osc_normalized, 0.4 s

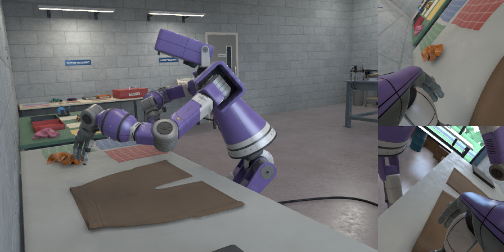R 310 -35 896, 0 0 -100, -42 91 0, 52, tips 15 13 124, 21 80 125, 4 81 125, -12 81 122. L 632 210 911, 23 11 -97, -43 90 0, 52, tips 15 -13 124, 21 -80 125, 4 -81 125, -12 -81 121. Base. Camera 262 1462 1257, -6 -98 -18, -100 7 -5

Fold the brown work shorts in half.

[-0.001, -0.001, -0.054, 0.000, 0.000, 0.000, -0.09, 0.000, 0.000, 0.000, 0.000, 0.000, 0.000, 0.000, 0.000, 0.000, 0.000, 0.000, 0.000, 0.052, 0.119, -0.095, -0.037, 0.094, 0.000, -0.08, 0.000, 0.000, 0.000, 0.000, 0.000, 0.000, 0.000, 0.000, 0.000, 0.000, 0.000, 0.000, 0.000, 0.000, 0.000]
